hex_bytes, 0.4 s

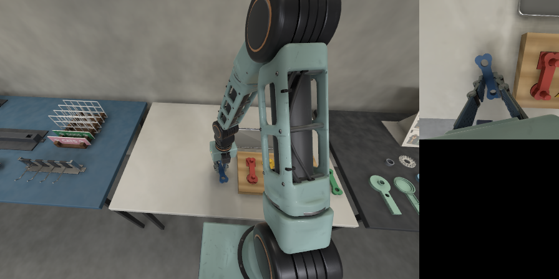R 53 696 374, 0 100 0, 97 0 24, 23. Base. Camera 750, 0 79 61, 100 0 0

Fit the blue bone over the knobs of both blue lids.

6ECBCD5DE8028008D4DE3800800800
